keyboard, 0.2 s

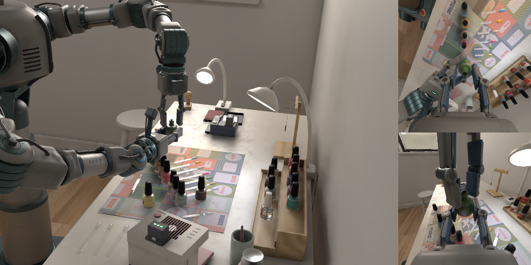R -57 507 1159, 43 2 90, 90 -1 -43, 30. L -58 472 1154, -1 100 0, 93 1 37, 34. Base. Camera 684, 2 40 92, 100 -4 0

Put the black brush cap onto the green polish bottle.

R> x30 L> a1 r6 w3
